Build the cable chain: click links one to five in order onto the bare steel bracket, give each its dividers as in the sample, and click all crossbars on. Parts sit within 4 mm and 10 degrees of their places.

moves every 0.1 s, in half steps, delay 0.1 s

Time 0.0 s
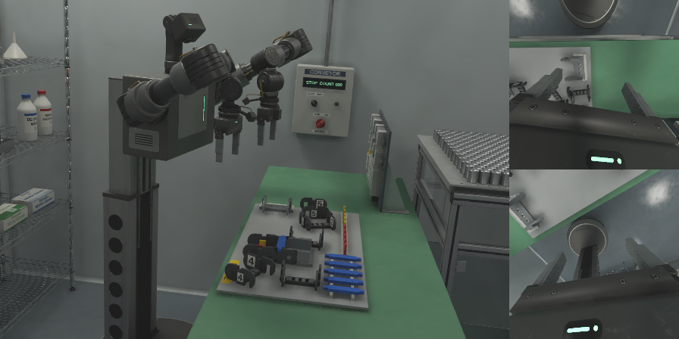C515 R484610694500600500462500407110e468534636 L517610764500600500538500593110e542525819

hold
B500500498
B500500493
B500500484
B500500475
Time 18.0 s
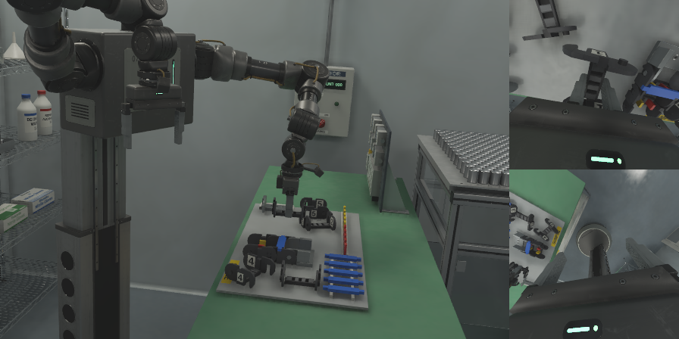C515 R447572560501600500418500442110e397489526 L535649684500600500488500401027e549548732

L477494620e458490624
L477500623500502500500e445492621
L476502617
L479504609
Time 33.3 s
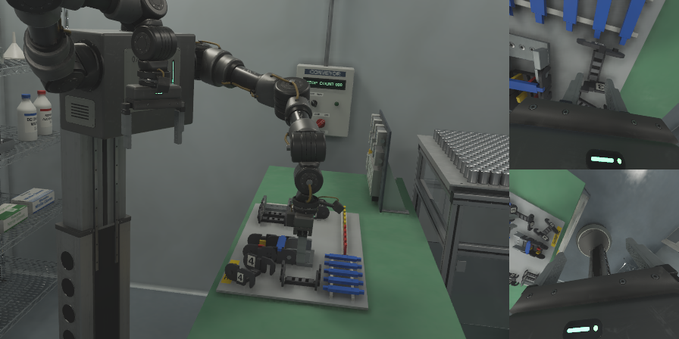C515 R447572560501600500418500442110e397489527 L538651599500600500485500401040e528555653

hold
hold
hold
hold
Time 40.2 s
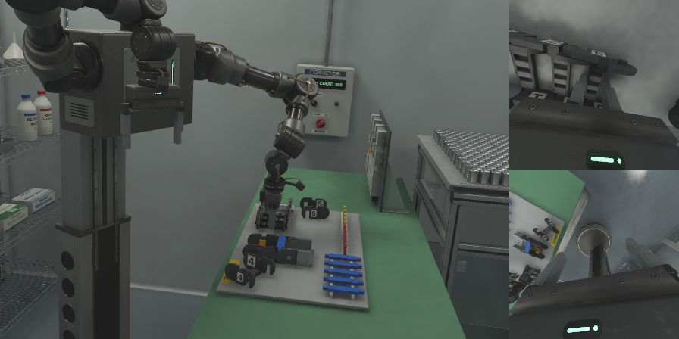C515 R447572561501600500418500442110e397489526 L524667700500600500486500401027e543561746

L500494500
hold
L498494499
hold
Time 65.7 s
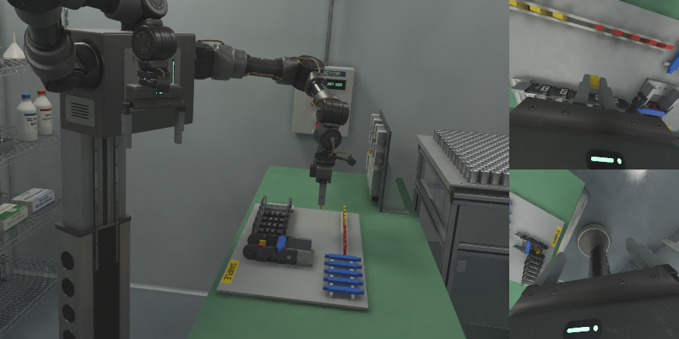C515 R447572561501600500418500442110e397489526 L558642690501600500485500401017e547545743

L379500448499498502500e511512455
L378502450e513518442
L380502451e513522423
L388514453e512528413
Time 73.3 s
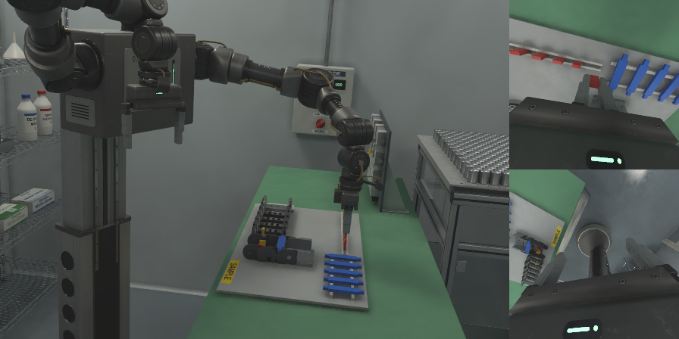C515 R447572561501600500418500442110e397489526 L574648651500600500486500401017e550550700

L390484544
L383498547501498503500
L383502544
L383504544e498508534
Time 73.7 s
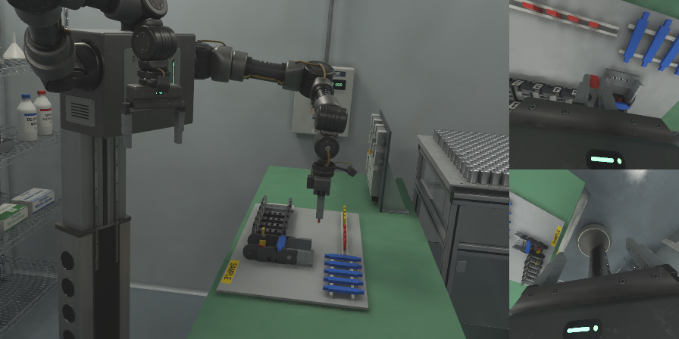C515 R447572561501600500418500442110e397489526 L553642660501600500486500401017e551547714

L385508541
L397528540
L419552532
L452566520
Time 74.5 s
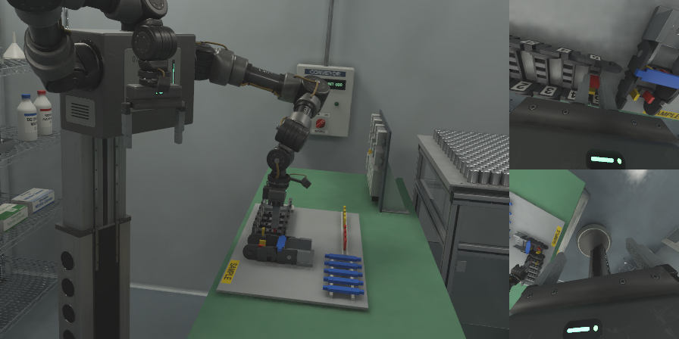C515 R447572561501600500418500442110e397489526 L525657671500600500486500401017e549560719

hold
hold
hold
hold
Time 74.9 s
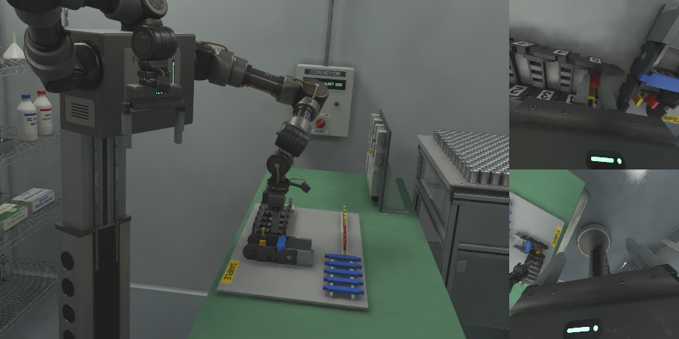C515 R447572561501600500418500442110e397489526 L524660671500600500486500401017e548562719

L501500498500498500500
L500502500
L498504499
L498508499
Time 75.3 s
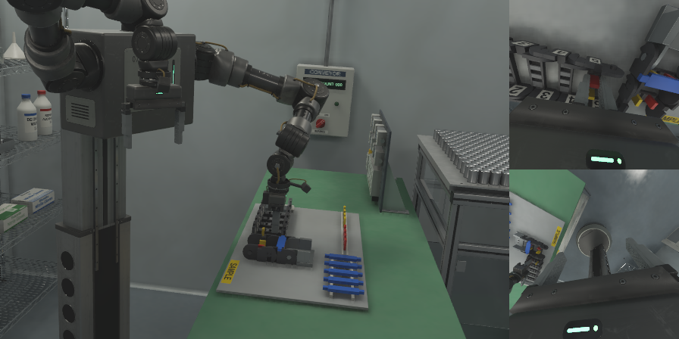C515 R447572561501600500418500442110e397489526 L525660671500600500487500401017e548562719

L500510500
L500512500
L500512500
L500510500
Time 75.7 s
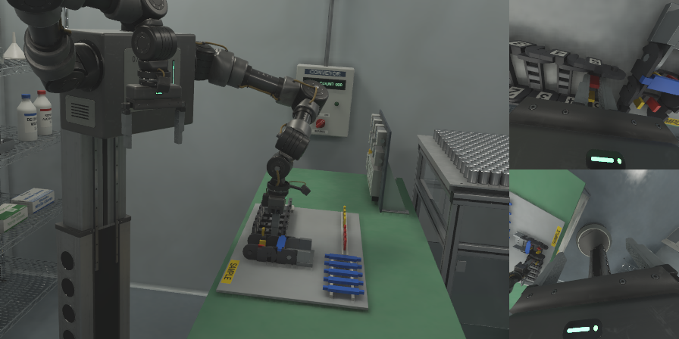C515 R447572561501600500418500442110e397489526 L524662671500600500487500401017e548563719

hold
hold
L500500500
hold
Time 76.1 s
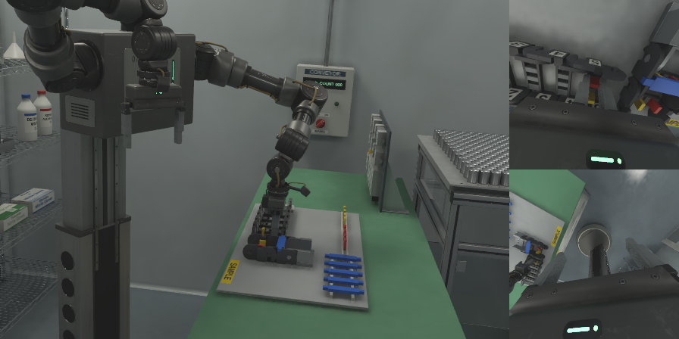C515 R447572561501600500418500442110e397489526 L525663671500600500487500401017e548564719

hold
hold
L500500500500500500513
hold
hold
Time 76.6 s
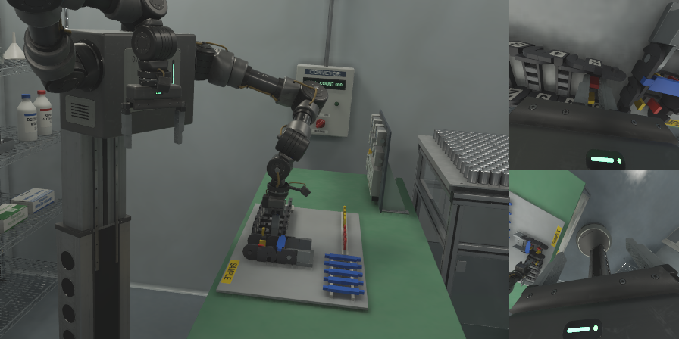C515 R447572561501600500418500442110e397489526 L525663671500600500487500401017e548564719

hold
L500494500
L499474502
L505452503
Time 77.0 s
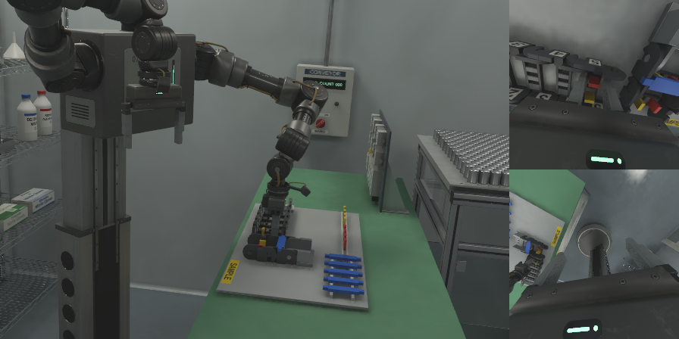C515 R447572561501600500418500442110e397489526 L525662671500600500487500401030e548564719

L517432511
L538430526
L571450549
L598476566
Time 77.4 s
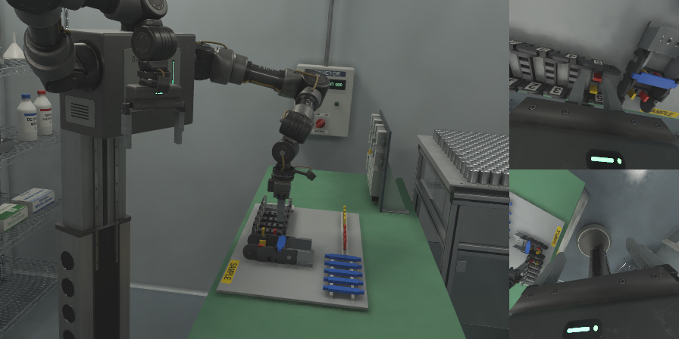C515 R447572560501600500418500442110e397489526 L530649674500600500487500401030e549556724

L611494574500502500500e487468581
L615500577
L613500576
L613500573
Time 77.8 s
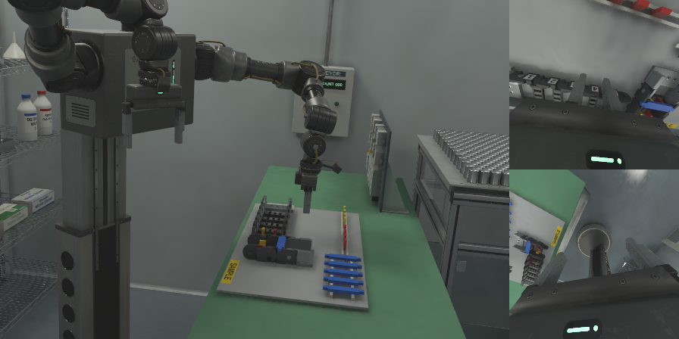C515 R447572561501600500418500442110e397489526 L552648689499600500486500401030e547549740

L613498573
L610504573
L603518569
L588536560501502498500
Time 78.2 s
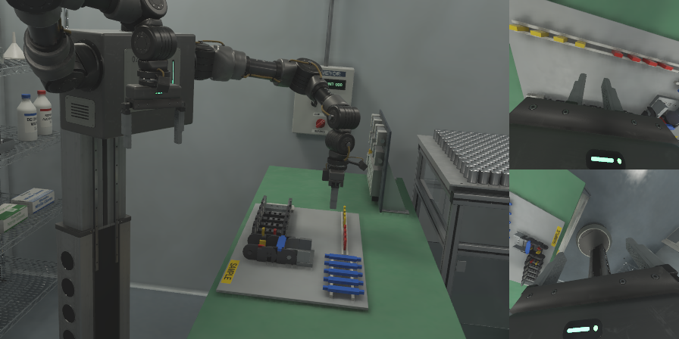C515 R447572561501600500418500442110e397489526 L575648704499600500486500401030e545547747

L554558534
L521568511
L502562501
L498540499
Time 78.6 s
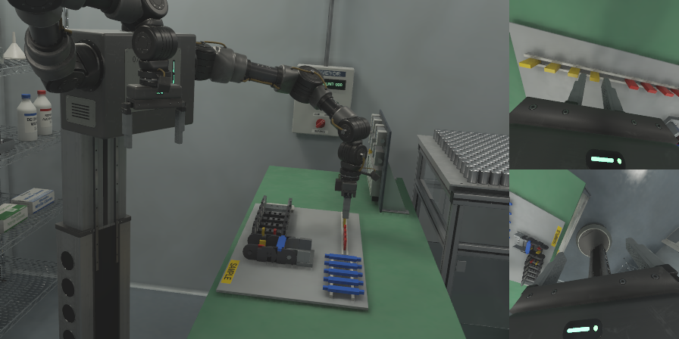C515 R448572561501600500418500442110e397489526 L585660711499600500485500401030e546553742

L497520498
hold
hold
L500500500
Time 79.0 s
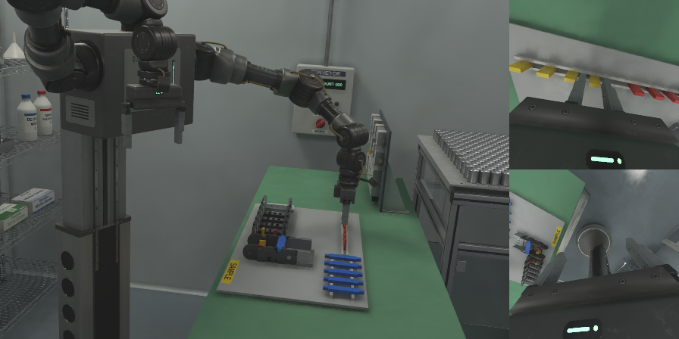C515 R447572561501600500418500442110e397489526 L585664710500600500485500401030e546557740

L500500500500500500470
hold
hold
hold
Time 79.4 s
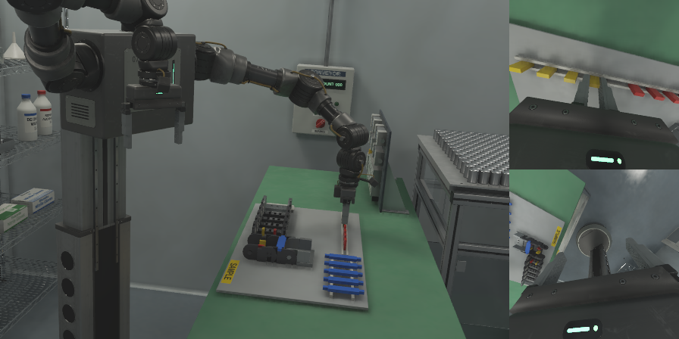C515 R447572561501600500418500442110e397489526 L585664710500600500485500401017e546557740

L500494500
L500474500e503478507
L500450500
L500426500
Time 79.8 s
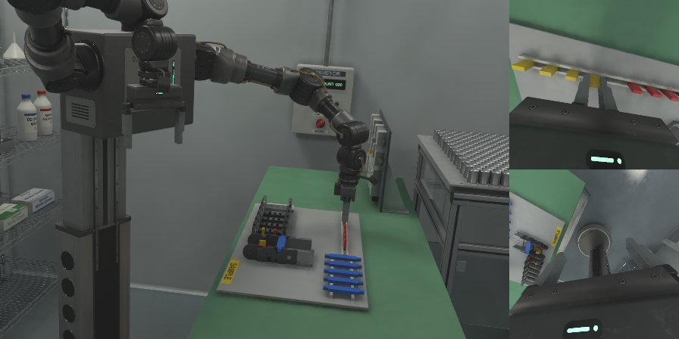C515 R447572561500600500418500442110e397489526 L585660710500600500485500401017e546555740

L487414494
L454424483
L419444471
L392468461
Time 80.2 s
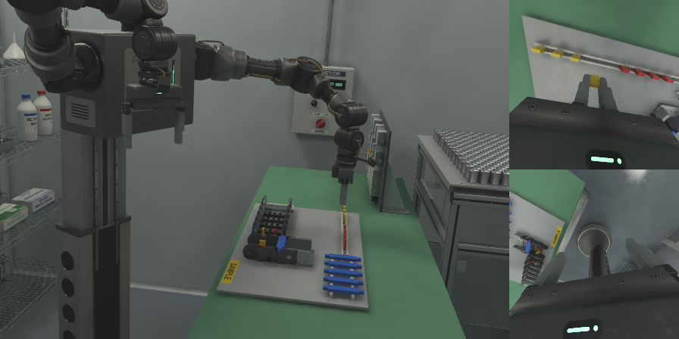C515 R447572561500600500418500442110e397489527 L579645708501600500485500401017e545546747

L381488456
L377500456499498502500e498502503
L377502456
L378502457
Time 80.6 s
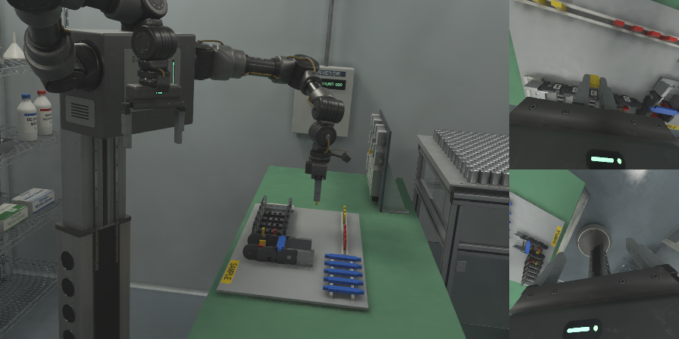C515 R447572561501600500418500442110e397489527 L556642700501600500486500401017e543545752

L377502456
L378502454
L381510456
L394530462501498503500e519536420
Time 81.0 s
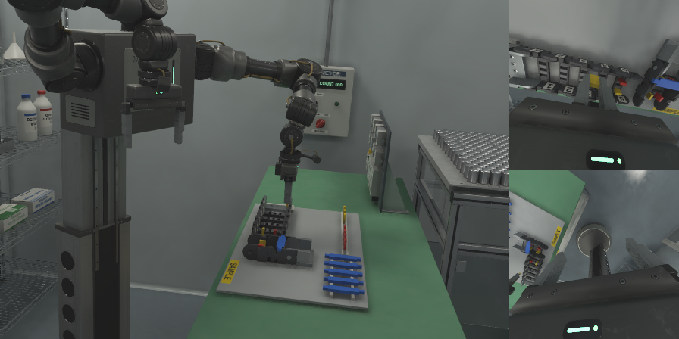C515 R447572561500600500418500442110e397489526 L531642691501600500486500401017e545548746

L418550470
L456566484
L484568495
L501556503
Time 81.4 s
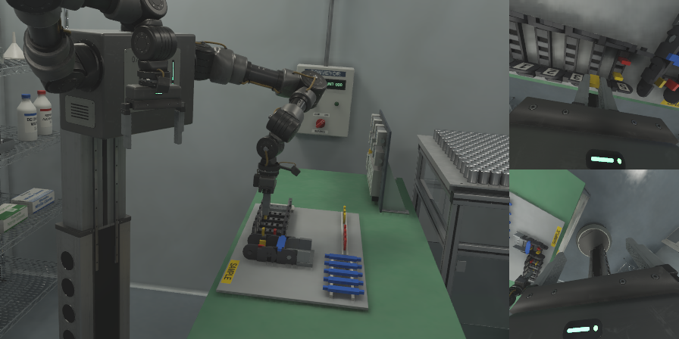C515 R447572560501600500418500442110e397489527 L517653686500600501487501401017e548557732

L502536504
L502518501
hold
hold
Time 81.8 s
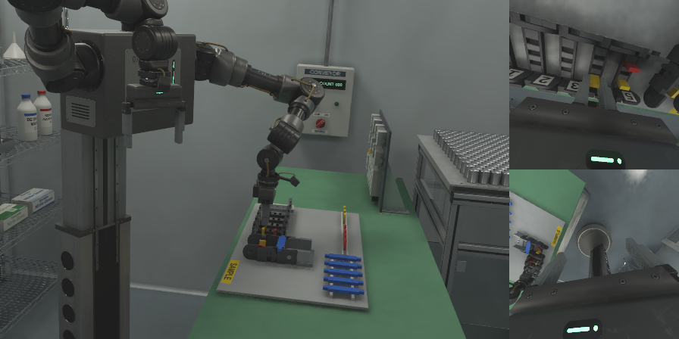C515 R447572561501600500418500442110e397489526 L517660686500600500487500401017e546563733

hold
L499500502
hold
hold
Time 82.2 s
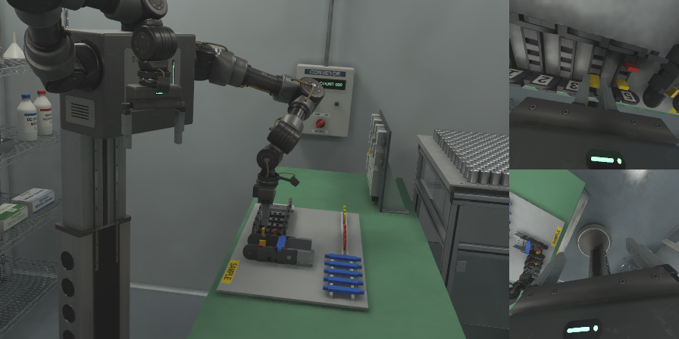C515 R447572561501600500418500442110e397489526 L517660686500600500487500401017e546563733

hold
hold
L501502498
L501506498
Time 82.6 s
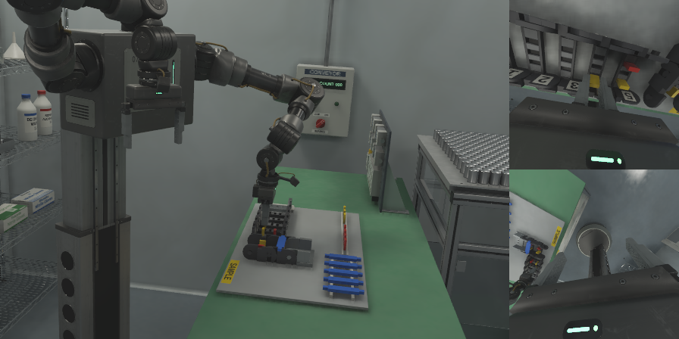C515 R447572561501600500418500442110e397489526 L517660686500600500487500401017e546563733

L500510500
L499510502
L499512502
L500512500
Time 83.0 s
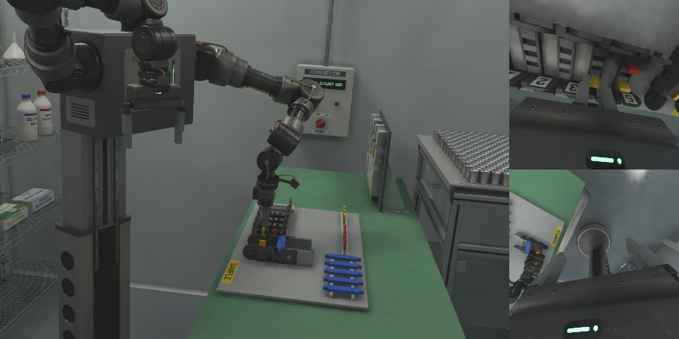C515 R447572561501600500418500442110e397489526 L517662686500600500487500401017e546564733

L500508500
L500504500
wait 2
L500500500
hold
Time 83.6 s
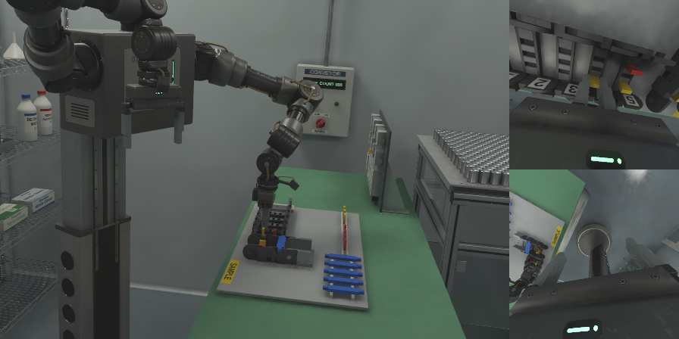C515 R447572561501600500418500442110e397489526 L517663686500600500487500401017e545565733

hold
hold
L500500500500500500513
hold
hold
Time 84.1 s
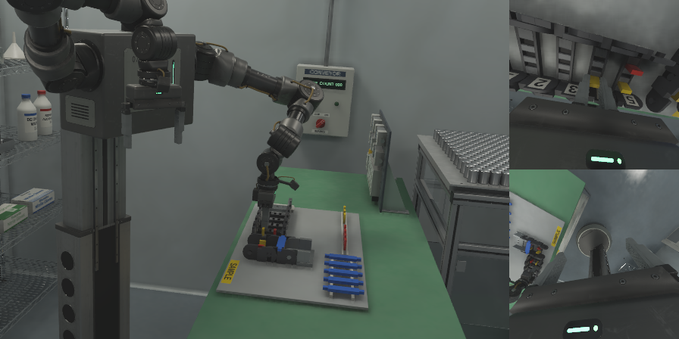C515 R447572561501600500418500442110e397489526 L517663686500600500487500401017e545565733

hold
L500498500
L500482500
L501462498
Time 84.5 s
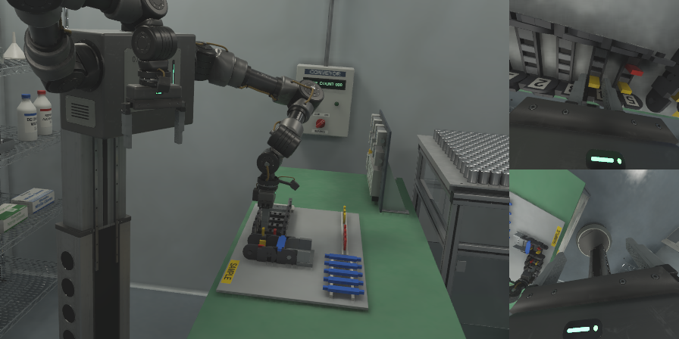C515 R447572561501600500418500442110e397489526 L517663686500600500487500401030e546565733

L510440495
L524428489
L557442477
L592468463
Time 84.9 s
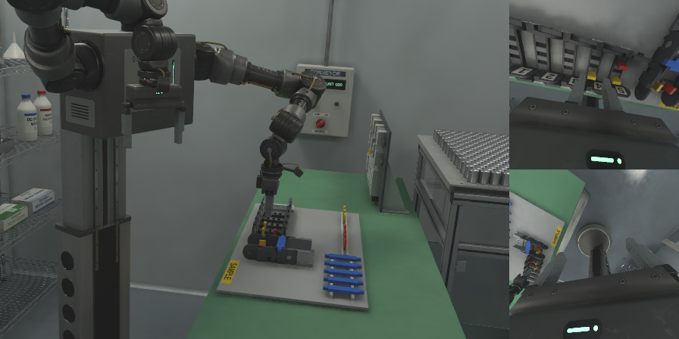C515 R447572561501600500418500442110e397489526 L521650685500600500487500401030e547558733

L614488453500502500500e508474479
L621496450e510476469
L618500451
L621500450
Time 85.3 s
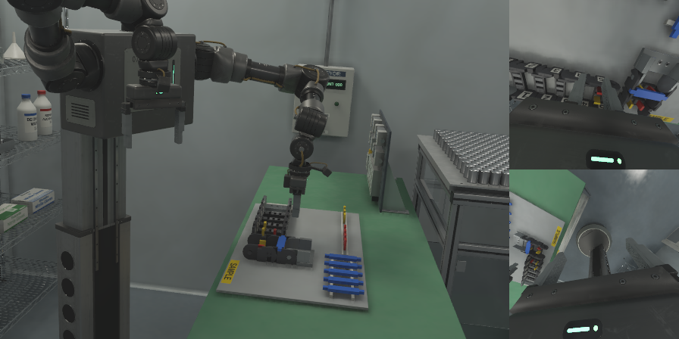C515 R447572561501600500418500442110e397489526 L543648675499600500486500401030e549551730

L615498452
L615500452
L609518455501502498500
L595538461
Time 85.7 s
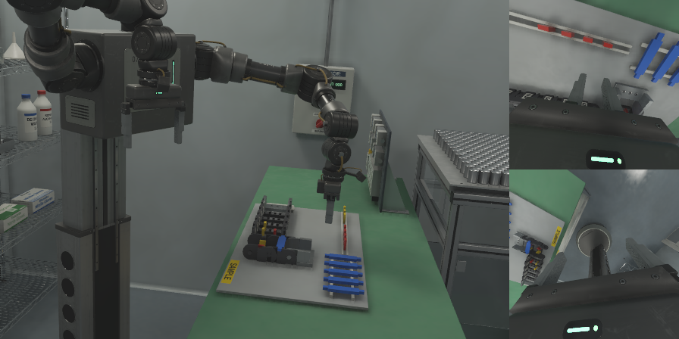C515 R447572561501600500418500442110e397489527 L567648665499600500486500401030e551550718

L563558475
L525566490
L502562501
L498544503
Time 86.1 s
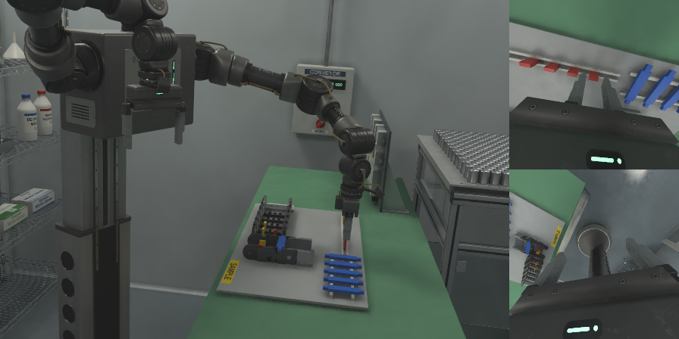C515 R448572560501600500418500442110e397489527 L578659660499600500485500401030e549557704

L499524502
hold
hold
hold
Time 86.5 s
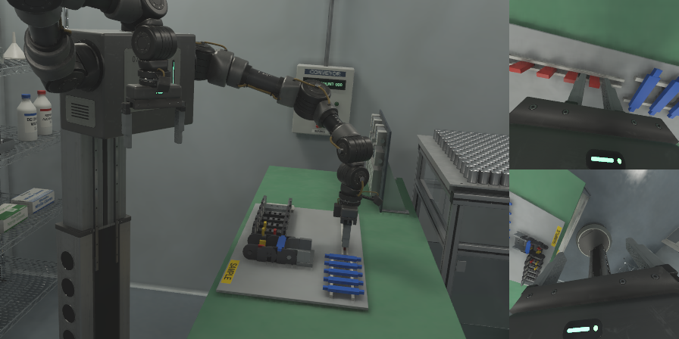C515 R447572561501600500418500442110e397489527 L578664661500600500485500401030e548561702

L500498500500500500470
hold
hold
hold
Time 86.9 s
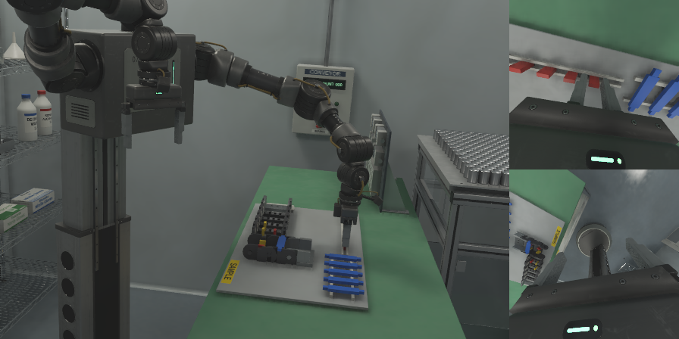C515 R447572561501600500418500442110e397489526 L578664661500600500485500401019e548561702

hold
hold
L499498502
L499482502
L500460500
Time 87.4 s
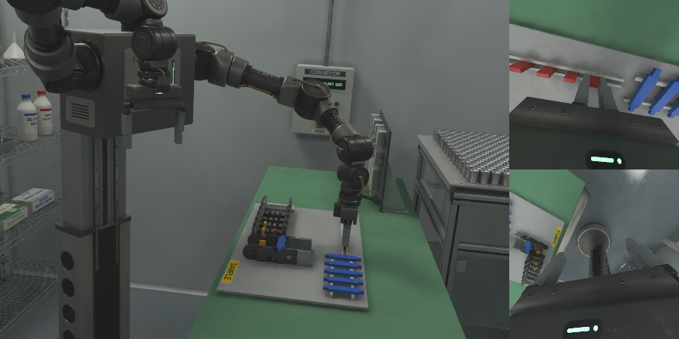C515 R447572561501600500418500442110e397489526 L578663661500600500485500401017e548561702

L501434498
L494418501e511442528
L467420515e510444551
L433434531e507456573
